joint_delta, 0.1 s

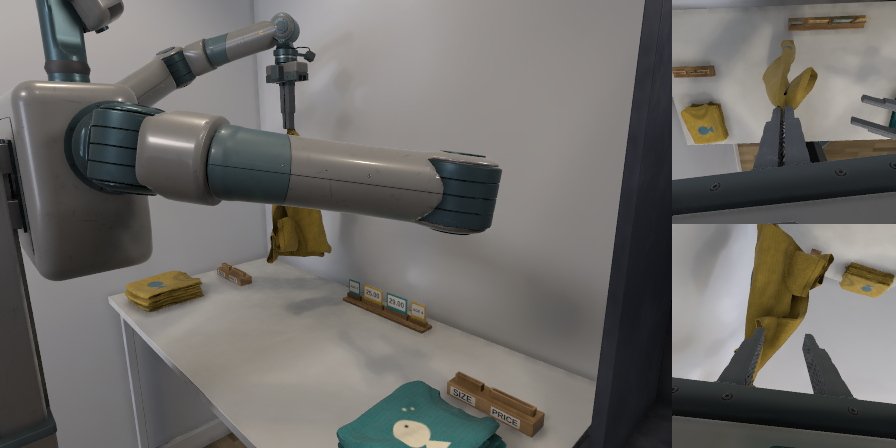R joints 78 49 -83 121 -87 19 -27, 576 4 424, 24 92 -29, -95 18 -24, 54. L joints 121 30 -96 79 -65 104 -122, 634 190 588, -1 0 -100, 11 -99 0, 3. Torso joints 841. Base. Camera -114 -859 582, 64 73 -22, 75 -66 -2

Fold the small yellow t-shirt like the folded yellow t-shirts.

R526487489495505500580500 L494497511503497504434502 B500500500
